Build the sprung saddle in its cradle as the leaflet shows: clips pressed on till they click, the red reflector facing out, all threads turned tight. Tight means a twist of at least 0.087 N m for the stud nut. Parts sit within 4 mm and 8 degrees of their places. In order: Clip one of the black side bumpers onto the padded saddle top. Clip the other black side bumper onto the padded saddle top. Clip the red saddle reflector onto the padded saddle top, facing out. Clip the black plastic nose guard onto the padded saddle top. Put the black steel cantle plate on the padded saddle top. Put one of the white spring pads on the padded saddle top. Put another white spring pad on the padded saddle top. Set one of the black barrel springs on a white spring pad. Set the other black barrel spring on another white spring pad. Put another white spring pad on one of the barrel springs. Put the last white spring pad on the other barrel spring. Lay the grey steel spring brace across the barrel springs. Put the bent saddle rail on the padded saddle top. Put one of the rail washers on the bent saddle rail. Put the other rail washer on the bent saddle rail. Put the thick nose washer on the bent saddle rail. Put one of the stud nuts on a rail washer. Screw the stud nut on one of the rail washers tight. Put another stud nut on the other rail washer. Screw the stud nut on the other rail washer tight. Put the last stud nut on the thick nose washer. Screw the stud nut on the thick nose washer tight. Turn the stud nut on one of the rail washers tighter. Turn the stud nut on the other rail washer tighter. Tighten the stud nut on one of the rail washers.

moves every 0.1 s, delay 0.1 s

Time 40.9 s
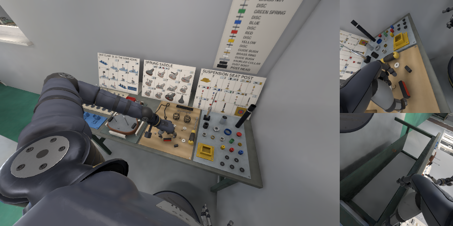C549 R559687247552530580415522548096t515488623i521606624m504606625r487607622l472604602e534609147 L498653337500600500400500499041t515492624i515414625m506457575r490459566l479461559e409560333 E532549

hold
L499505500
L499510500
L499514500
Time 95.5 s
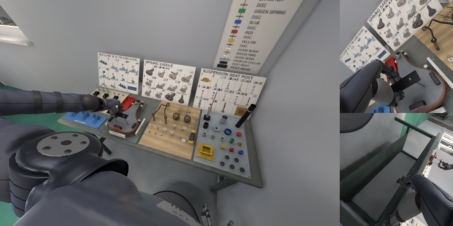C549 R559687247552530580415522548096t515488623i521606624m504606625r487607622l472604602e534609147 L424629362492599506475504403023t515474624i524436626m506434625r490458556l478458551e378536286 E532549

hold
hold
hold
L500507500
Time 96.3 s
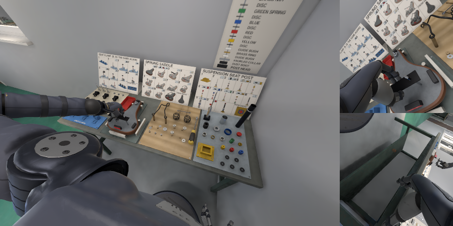C549 R559687247552530580415522548096t515488623i521606624m504606625r487607622l472604602e534609147 L424638363492599506475504403023t515474624i524436626m506434625r490458556l478458551e378541290 E532549

L500525500
L500523500
L500521499
L501516499
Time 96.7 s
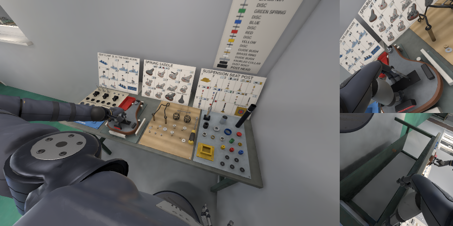C549 R559687247552530580415522547096t515488623i521606624m504606625r487607622l472604602e534608147 L424648362492599506475504403023t515474624i524436626m506434625r490458556l478458551e379546295 E532549

L500510500
L500504500
hold
L499504500
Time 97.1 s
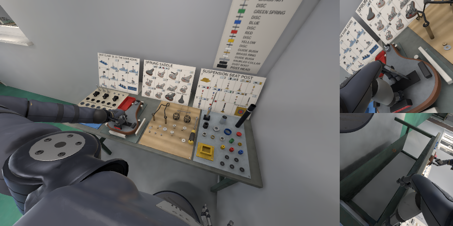C549 R559687248552530580415522548096t515488623i521606624m504606625r487607622l472604602e534609147 L424650363492599506475504403023t514473624i524436626m506434625r490458556l478458551e379547297 E532549

hold
Lt503491498i499506499m500504499r500499500
L499502500t501497500i500502500m500501500r500499500
L499500500t500501500i500499500m500499500r500501500
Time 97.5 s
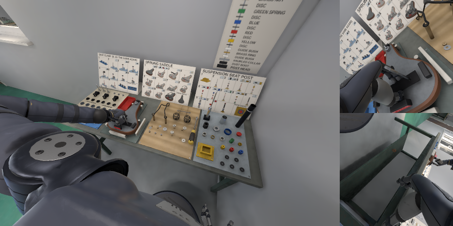C549 R559687248552530580415522548096t515488623i521606624m504606625r487607622l472604602e534609147 L424650363492599506475504403024t514473624i524436626m506434625r490457556l478458551e379547297 E532549

L499497500t500503500i500498500m500498500r500501500
L499492499t500504500i500497500m500497500
L500483499t500505500i500496500m500496500
L501476499t500502500i500495500m500497500r500502502l500501501e495491485
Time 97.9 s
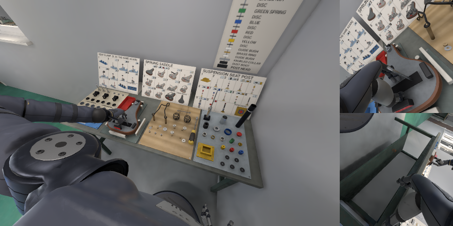C549 R559687247552530580415522548096t515488623i521606624m504606625r487607622l472604602e535609146 L424648362492599506475504403029t514476624i524433626m506431626r490458556l478458551e379546295 E532549

L500469500t501501500i499496499r500501506l501502505e496486484
L500463501r500500505l500501504e497482483
L500464500r500500504l501501506e498480484
L500468500r500500502
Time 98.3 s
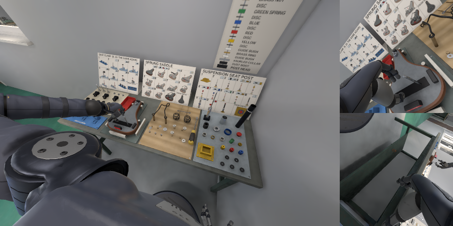C549 R559687247552530580415522548096t515488623i521606624m504606625r487607622l472604602e534609147 L424632363492599506475504403035t515478624i523428625m506429626r490459561l478460555e377539287 E532549

L500475500r500500502l501501504
L501482500r500500502l500500502
L500491500i500501500r500500502
Lr500500502l500500501
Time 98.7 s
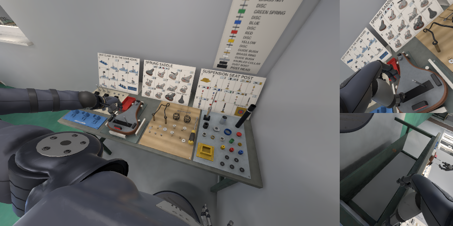C549 R559687247552530580415522548096t515488623i521606624m504606625r487607622l472604602e534609147 L424624363492599506475504403035t515478624i523428625m506429626r490459564l478461559e377535284 E532549

L500500500
hold
Li500499500
Lt500503501i500494502m500504498
Lt500513502i498483503m499517486
Lt500525500i496473500m499527467
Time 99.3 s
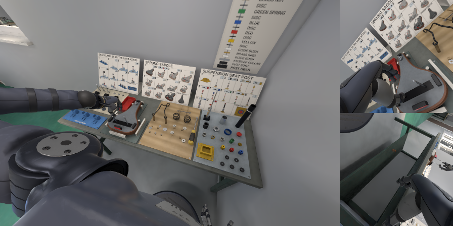C549 R559687247552530580415522548096t515488623i521606624m504606625r487607622l472604602e534609147 L424624362492599506475504403037t515480625i523425626m506431624r490459565l478461560e378534284 E532549

Lt500529498i495473497m500523458
Lt501522497i494482496m501511468
Li495492497m501501481
Lt500504499i497498499m501500492
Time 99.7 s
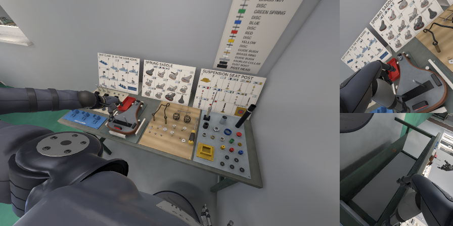C549 R559687247552530580415522548096t515488623i521606624m504606625r487607622l472604602e534609147 L424624362492599506475504403069t515510624i517396624m506457581r490459565l478461560e378534284 E532549

Lm500500495
Lm500500498
L502500500t500496501i500509502
L508499498t500489501i500511501
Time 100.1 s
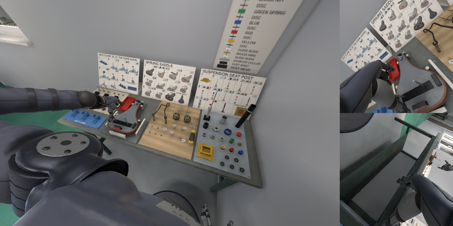C549 R559687247552530580415522548096t515488623i521606624m504606625r487607622l472604602e534609147 L424624362492599506475504403070t515511623i515396624m506457574r490459565l478461560e378534284 E532549

L516499496i500512501
L526503493500500499500t500488499i500512493
L535508491t500490494i500513487
L543511489499501499500t500488488i501513483
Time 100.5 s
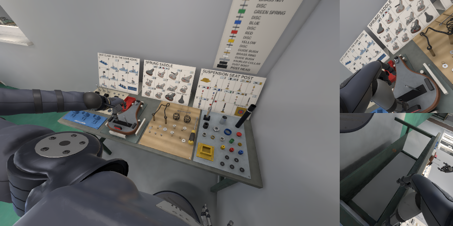C549 R559687247552530580415522548096t515488623i521606624m504606625r487607622l472604602e534609147 L434626360493600506475504403045t515496623i515415619m506457574r490459565l478461560e378538288 E532549

L549513488t501488484i501510488
L552515487499501499500t501489487i501510494
L552516487499501499500t501488493i500503499
L551517487499501499500t500493498i500502500
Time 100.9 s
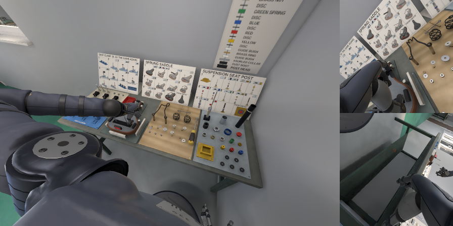C549 R559687247552530580415522548096t515488623i521606624m504606625r487607622l472604602e534609147 L456632354494600505473503404025t517482607i517428607m506457574r490459565l478461560e383549304 E532549

L551517487499501499500t500499499i501504499m500500499l501500499
L551517486499501498500t500501500i501503500m501500500l501500500
L551518487499501498500t500499499i500502500m500500501
L551518487499501499500t500497500m500500501
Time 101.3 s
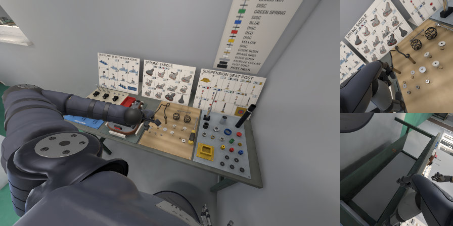C549 R559687247552530580415522548096t515488623i521606624m504606625r487607622l472604602e534609147 L478640348497600503472502404021t517479607i517430607m507457574r490459565l479461560e396564321 E532549

L551518487498501499500t500499500i500502500m499500500e545534532
L551519487499501499500t500498499i501504499m500500498r500500499l500500498e548531529
L550519487499501499500t500499500i500501500m500500499r500501501l499500500
L550519487499501499500i499499500l500500501
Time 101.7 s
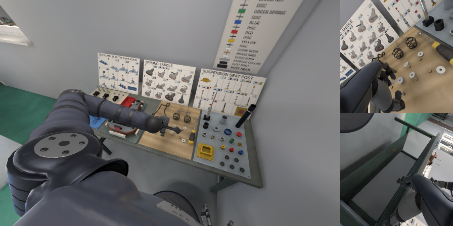C549 R559687247552530580415522548096t515488623i521606624m504606625r487607622l472604602e534609147 L500647342498600501471501404017t517476606i518433607m506457573r490459565l479461559e416578333 E532549

L548520487499501499500i499497501m500500501l500500501
L543519488500501499500
L537517490500501499500e537519504
L527514493
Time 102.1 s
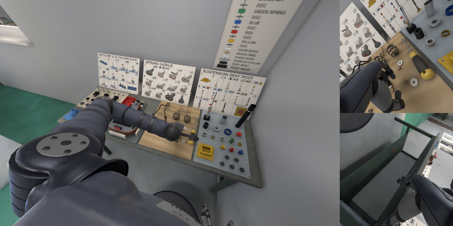C549 R559687247552530580415522547096t515488623i521606624m504606625r487607622l472604602e534609147 L518656337499600500469500405018t516476606i517430608m506457574r490460566l478461560e435590336 E532549

L518511496500500499500
L508507498
L502502499
hold
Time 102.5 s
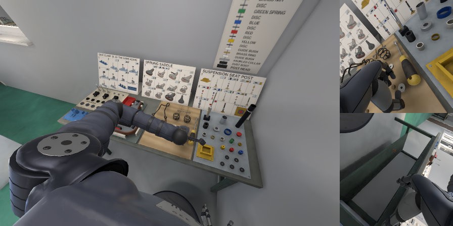C549 R559687247552530580415522548096t515488623i521606624m504606625r487607622l472604602e534609147 L523659336500600500470500405018t516476606i517430608m506457574r490460566l478461560e440592336 E532549

hold
L500500500
Le495511493
Le491522484
Le490527479
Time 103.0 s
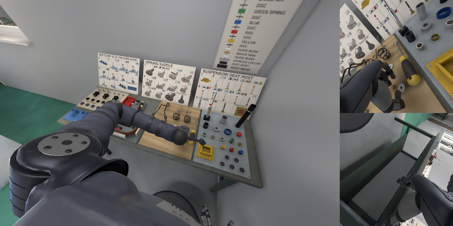C549 R559687247552530580415522548096t515488623i521606624m504606625r487607622l472604602e534609147 L523659336500600500469500405018t516476606i517430608m506457574r490460566l478461560e438597332 E532549

L500500500e492527477
Le493527476
Le494527474
L500500500e496527472
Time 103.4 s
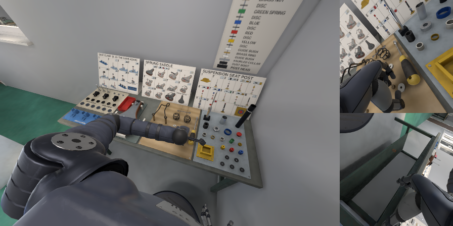C549 R559687247552530580415522548096t515488623i521606624m504606625r487607622l472604602e534609147 L523659336500600500469500405018t516476606i517430608m506457574r490460566l478461560e435609322 E532549

Le498526471
Le501526469
Le503525467
Le505524465
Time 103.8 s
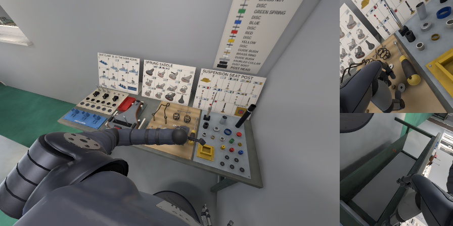C549 R559687247552530580415522548096t515488623i521606624m504606625r487607622l472604602e534609147 L523659336500600500469500405018t516476606i517430608m506457574r490460566l478461560e434617313 E532549

Le508523464
Le507517472
L500500500
hold
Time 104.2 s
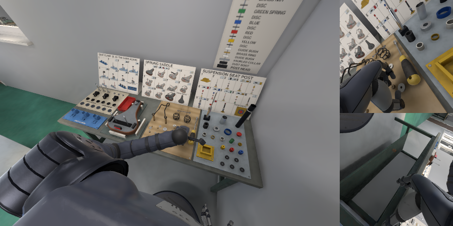C549 R559687247552530580415522548096t515488623i521606624m504606625r487607622l472604602e534609147 L523659336500600500469500405018t516476606i517430608m506457574r490460566l478461560e437626299 E532549

hold
hold
L500504500
L499509500
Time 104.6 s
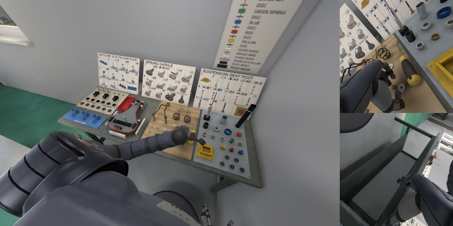C549 R559687247552530580415522547096t515488623i521606624m504606625r487607622l472604602e534609147 L523659336500600500469500405018t516476606i517430608m506457574r490460566l478461560e437626298 E532549

L499513499
L499514499
L500511500
L500507500
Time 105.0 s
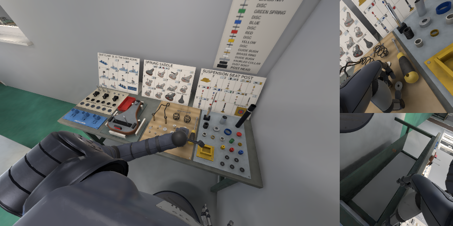C549 R559687247552530580415522548096t515488623i521606624m504606625r487607622l472604602e534609147 L523664336500600500469500405018t516476606i517430608m506457574r490460566l478461560e436627297 E532549

hold
L500501500
hold
Lt501495500i501505500
hold
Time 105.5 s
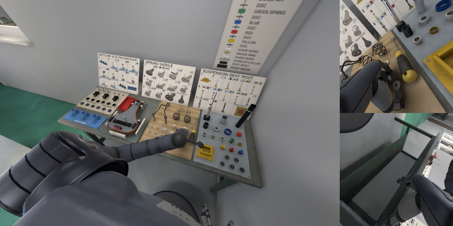C549 R559687247552530580415522548096t515488623i521606624m504606625r487607622l472604602e534609147 L523666336500600500469500405018t517476606i517430608m506457574r490460566l478461560e436627296 E532549

Li501505500
Li500505500
Lt500499500i500505500
Lt500499500i500505500
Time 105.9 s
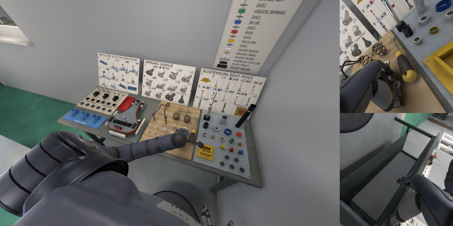C549 R559687247552530580415522548096t515488623i521606624m504606625r487607622l472604602e534609147 L523666336500600500469500405010t517471606i518436608m506457574r490460566l478461560e436627296 E532549

Li500501500
Lt500497499i501504498m500500499r500499499l500500499
Lt501493497i502507496m500500497r500500497l501500497
Lt501491495i502510494
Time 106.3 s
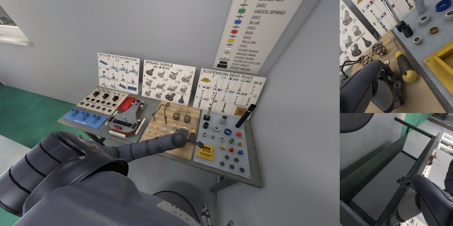C549 R559687247552530580415522548096t515488623i521606624m504606625r487607622l472604602e534609147 L523666336500600500469500405008t517471607i518438608m506457574r490460566l478461559e436627296 E532549

Lm500500497r500500497
Lt500490495i502512494m500500497r500500497l501499497
Lm500500497r500500497
Lm500500497r500500497
